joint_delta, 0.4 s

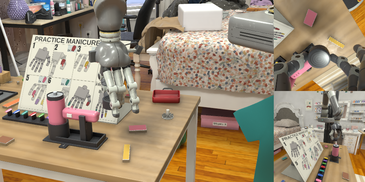R joints -52 45 18 104 -33 39 -100, 280 494 154, 1 1 -100, -100 10 0, 53, tips 0 -40 176, 30 95 176, 0 36 178, -30 95 176. Torso joints 883. Base. Camera -633 968 558, 80 -49 -35, -53 -85 -2

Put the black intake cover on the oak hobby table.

R439487456628513363658484t500511498i500500500m500483496r500500500 B500500500
